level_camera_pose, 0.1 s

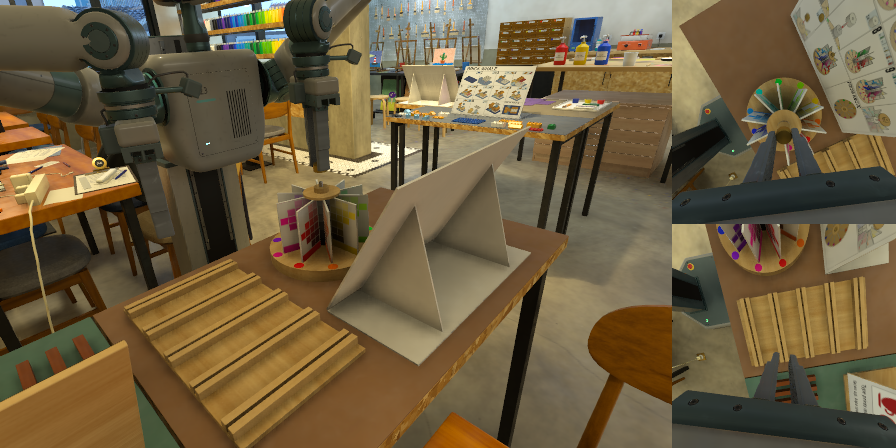R -281 242 536, 0 100 0, 45 0 -89, 18. L -47 222 771, 0 100 0, 45 0 -89, 29. Base. Camera 431, -2 43 90, 100 6 0
R430560384500600500545500411018 L488556443500600500545500411029 B500500500

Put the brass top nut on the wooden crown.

R430560384500600499545500411018 L488559442500600500545500411000
